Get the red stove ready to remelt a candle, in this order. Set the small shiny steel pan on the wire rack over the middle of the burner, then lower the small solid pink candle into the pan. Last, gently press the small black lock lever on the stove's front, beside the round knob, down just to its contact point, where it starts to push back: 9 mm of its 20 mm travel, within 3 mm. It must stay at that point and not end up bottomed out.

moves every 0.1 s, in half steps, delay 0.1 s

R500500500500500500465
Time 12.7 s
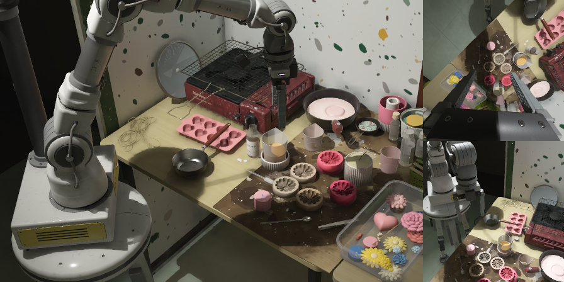C538 R525727562500600500493500600080e447636543

R493504506502498499500
R484512517502492501500
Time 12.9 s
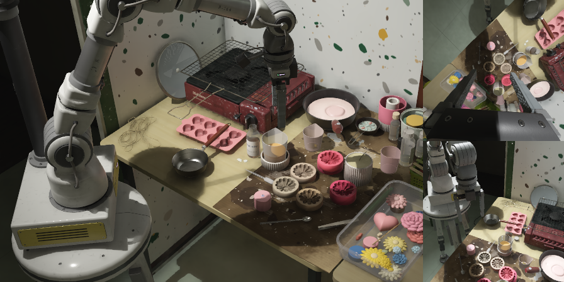C538 R525727562500600500493500600071e447636543

R468524532505486503500
R455534547509478503500
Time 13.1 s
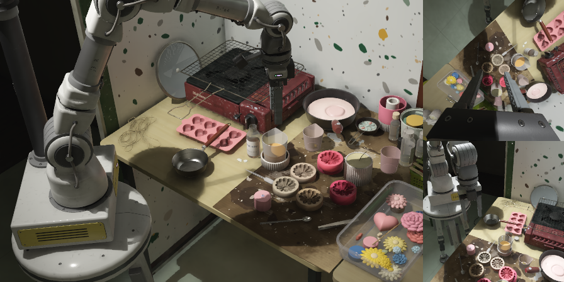C538 R523729564499600501490499599045e446635543

R442542557511474503500
R436548565513470502500
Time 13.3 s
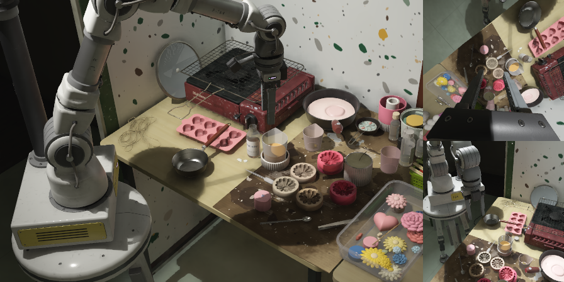C538 R518733570498600505482495598045e445635543

R431552570515468502500
R431554570515468502500
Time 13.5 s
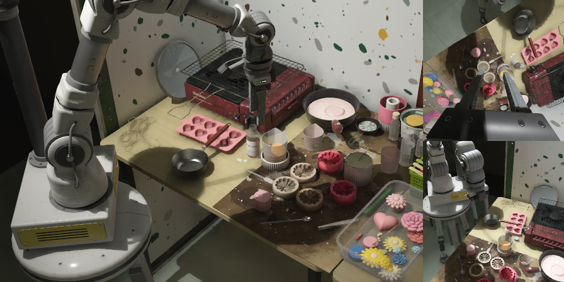C538 R511738577497600509471490595045e443634543

R431554570515468502500
R431556570517468501500
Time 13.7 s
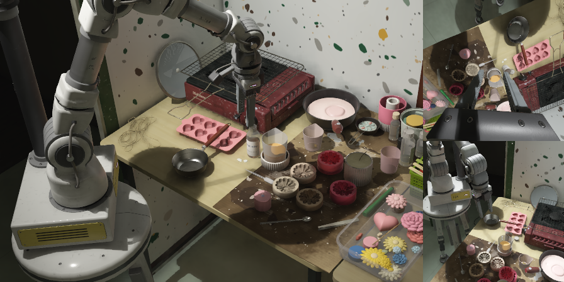C538 R504744584495599514461485591045e442634544

R435558569516468499500
R437562569516468499500
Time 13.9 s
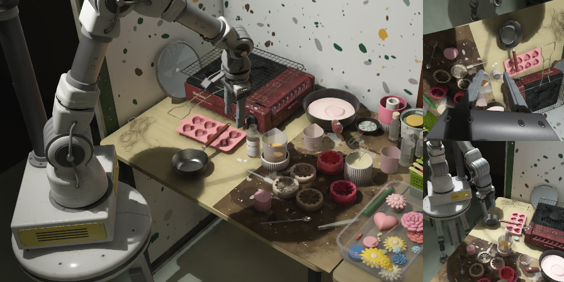C538 R497750591493598519450480584045e443634545

R440564566516468499500
R445566560518468497500
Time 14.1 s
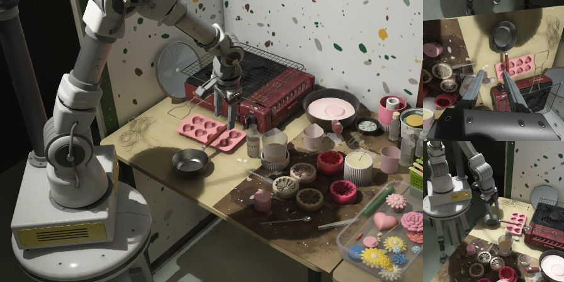C538 R490756598490597523441476577045e445635546

R458560550516474497500
R471552538514480498500
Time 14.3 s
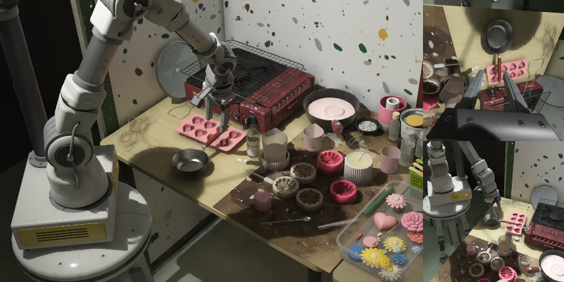C538 R485763604489595528432472568045e449638547

R483540526510486497500
R490528515506490498500
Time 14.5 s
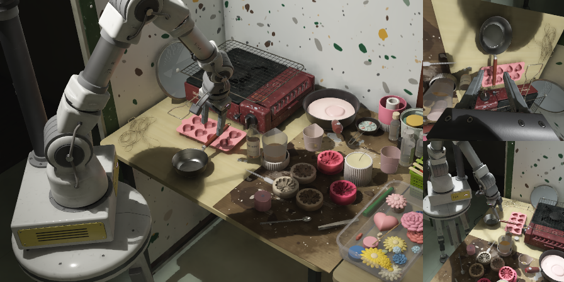C538 R482768607487594531428470562045e454641548

R494514508
R499508502502498499500
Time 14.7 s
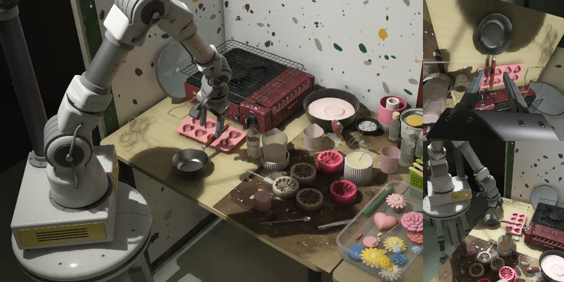C538 R481771609487594532426469560045e457642548

hold
hold
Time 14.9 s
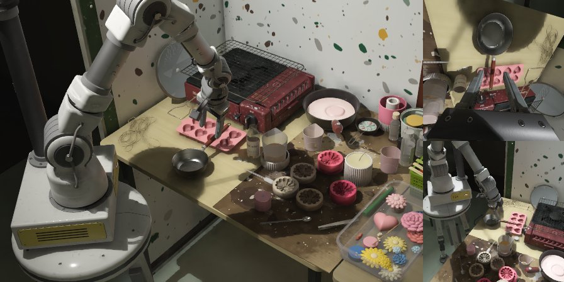C538 R481771609487594533426469559045e458643548

R500500500
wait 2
R499508502
R498520507
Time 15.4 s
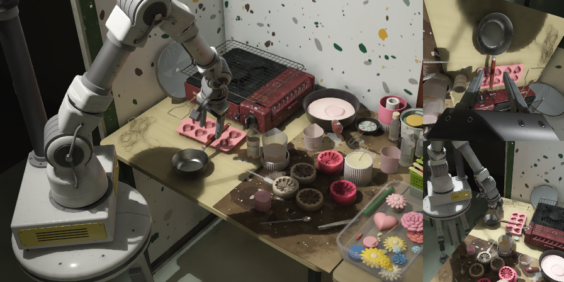C538 R481771609487594533426469559045e458643548

R497532509
R495540512
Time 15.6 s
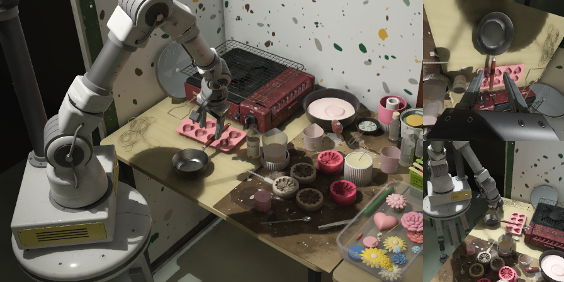C538 R481773610487594533426469559045e459644549

R496542514
R496540514
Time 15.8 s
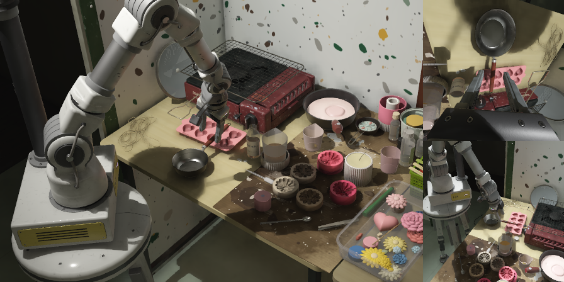C538 R480777611487594533426469559045e462647550

R495536512
R495534512
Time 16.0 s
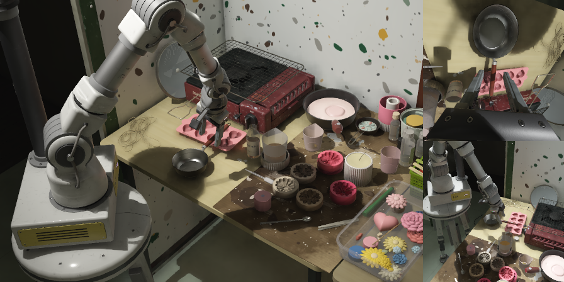C538 R480782613487594533426469559045e466651553

R497530511
R497522509
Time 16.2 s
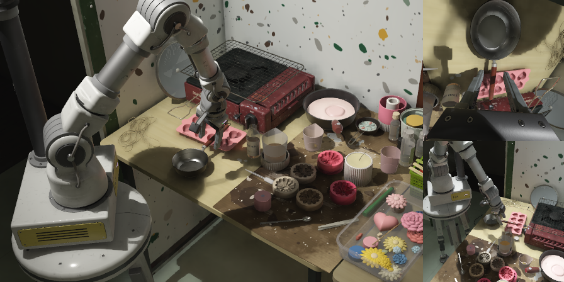C538 R479786614487594533426469559045e468653555

R497512505
hold
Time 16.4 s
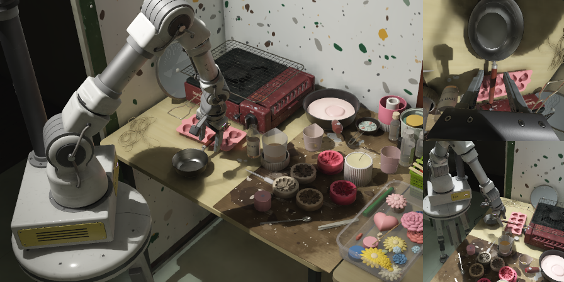C538 R479787615487594533426469559045e468654555

hold
R500500500500500500460
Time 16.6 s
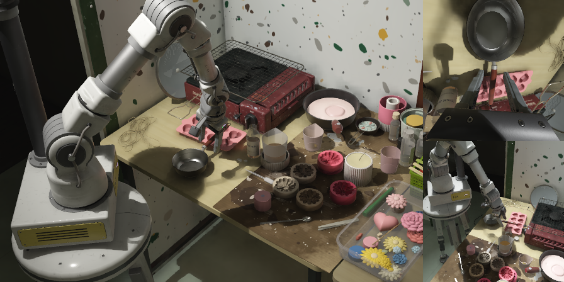C538 R479788615487594533426469559045e469654556

R500500500500500500460
R500500500500500500462
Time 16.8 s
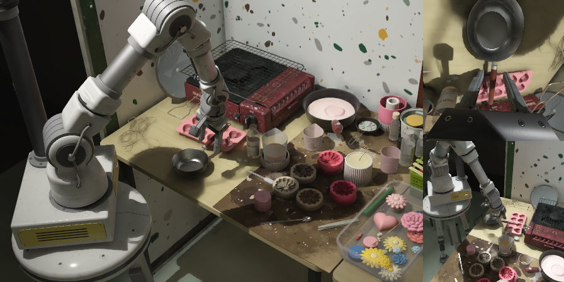C538 R479788615487594533426469559038e469654556

hold
hold
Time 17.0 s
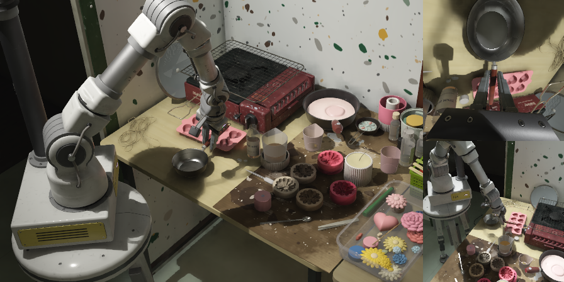C538 R479788615487594533426469559013e469654556

hold
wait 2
R500482500
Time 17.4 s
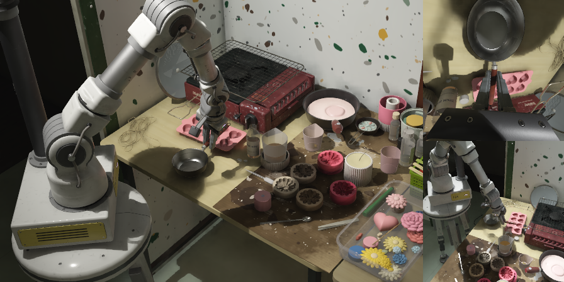C538 R479788615487594533426469559012e469654556

R500462500
R500434500
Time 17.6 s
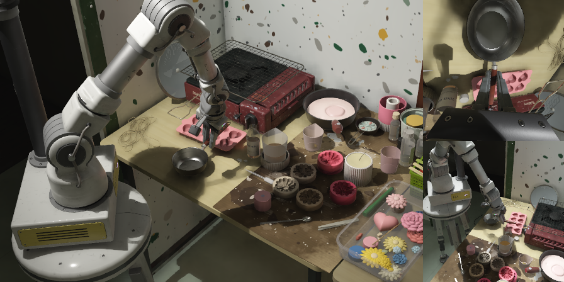C538 R479784615487594533426469559012e466652555

R500414500
R503396503500502500500
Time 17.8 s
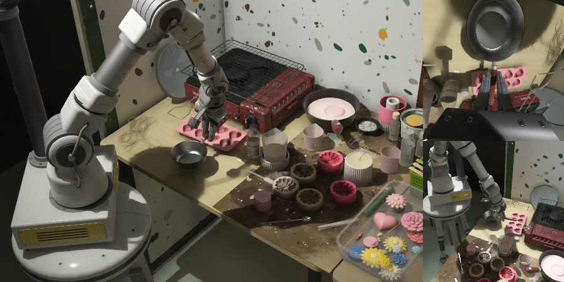C538 R479778615487594533426469559012e464649554

R507392510498504501500
R520398532496512501500
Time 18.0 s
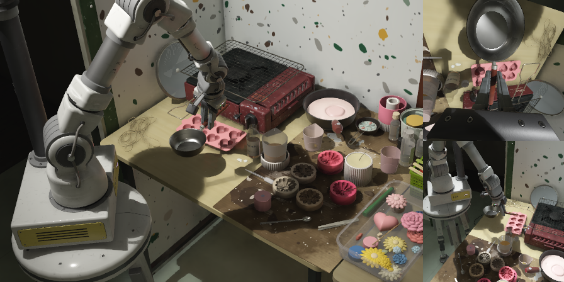C538 R480767615488594533426469560012e457643551

R532412553496520501500
R545440576496530501500
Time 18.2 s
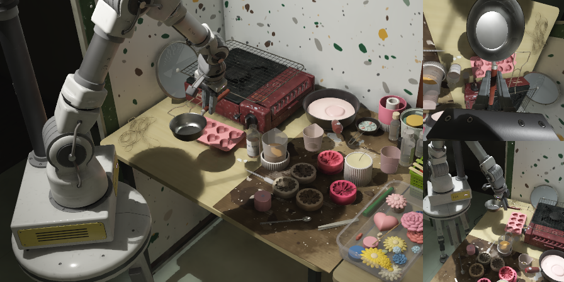C538 R482757619489594532429470564012e450639551

R554466590496536499500
R558488598496538499500
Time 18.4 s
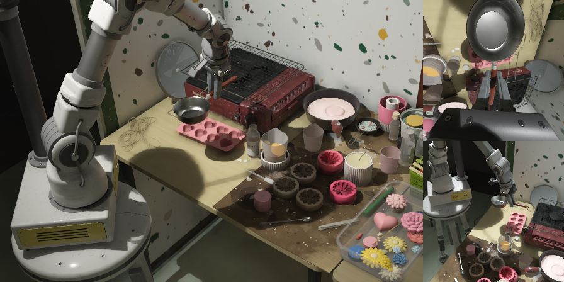C538 R487751627493595532437471572012e447638555

R560496597498538499500
R562500596499540498500
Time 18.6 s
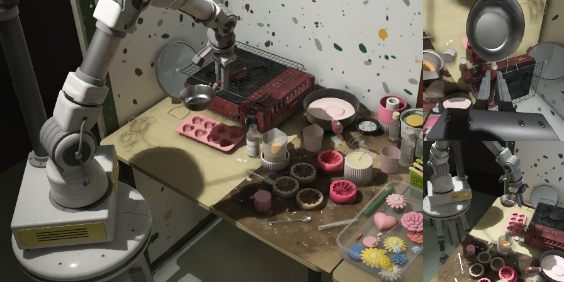C538 R493751637497595531448472581012e449641562

R560502597499540498500
R562500598499540498500
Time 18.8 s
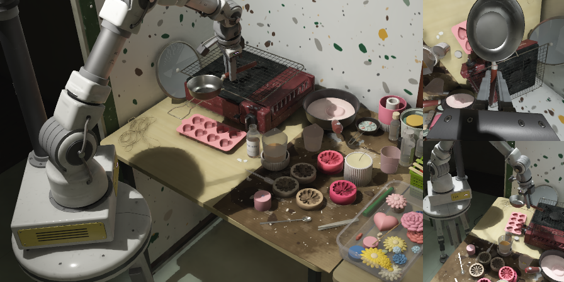C538 R499751647502595530459473587012e451646569

R562502598501540498500
R562500598503540497500
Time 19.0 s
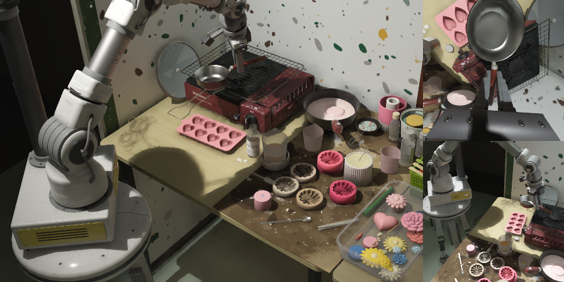C538 R505751657506595529472474592012e452651577

R560502599503540497500
R559504593503538497500
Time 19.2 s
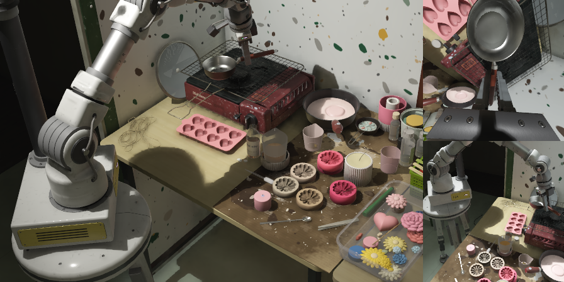C538 R512751668511595529485473595012e453658586

R555510586505536496500
R542518565505532496500
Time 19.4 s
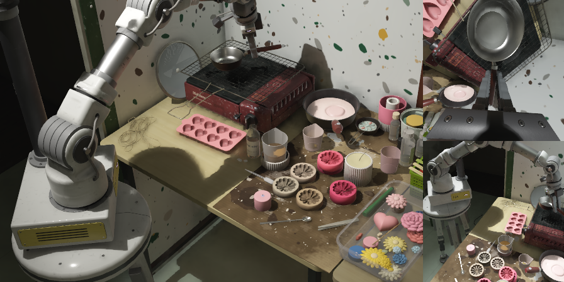C538 R519751679517595528501472596012e455673597

R530524543506526498500
R515522523504518499500
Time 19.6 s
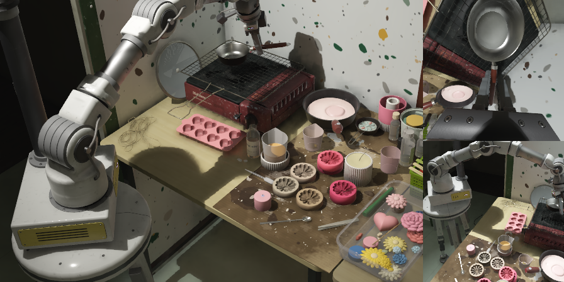C538 R521753683520594527508471595012e455678599

R509520508502510499500
R502512501502504499500
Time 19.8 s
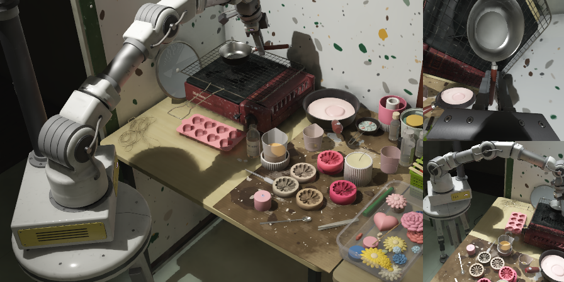C538 R522756685522594527514470594012e456683602

R501506498
R499502498500502500500
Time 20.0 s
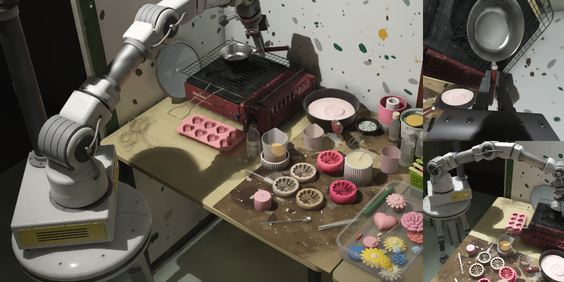C538 R523757685522594527514469594012e456683602

hold
hold
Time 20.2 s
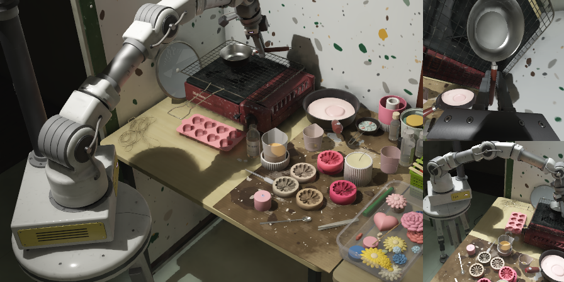C538 R523757685522594527515469594012e456683602

hold
R500510500
R500520500
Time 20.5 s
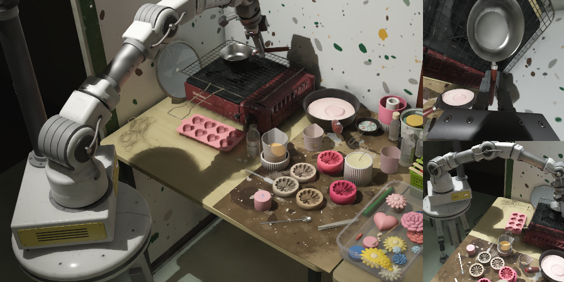C538 R523757685522594527515469594012e455683602

R500524500
R498518501
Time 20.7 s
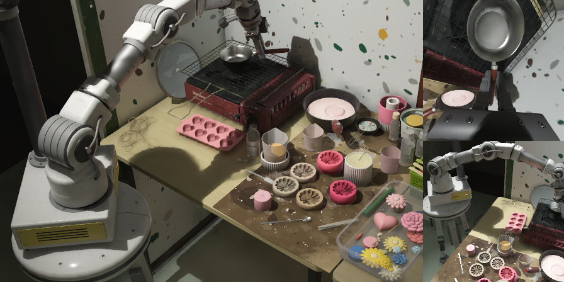C538 R523759685522594527515469594012e456684603

R500512500
R500508500
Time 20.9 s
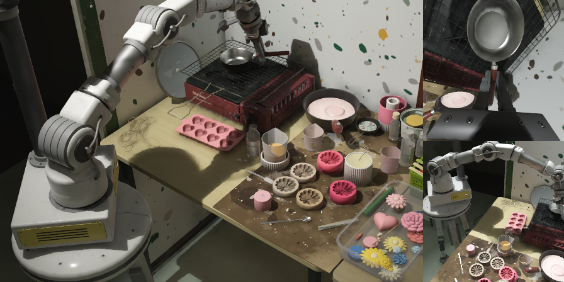C538 R523761685522594527515469594012e456685603

hold
R499502498501500502528
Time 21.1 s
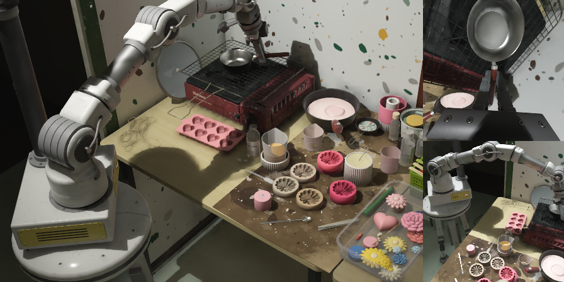C538 R523762685522594527515469594012e456685603

R500500500500500500500
R500500500
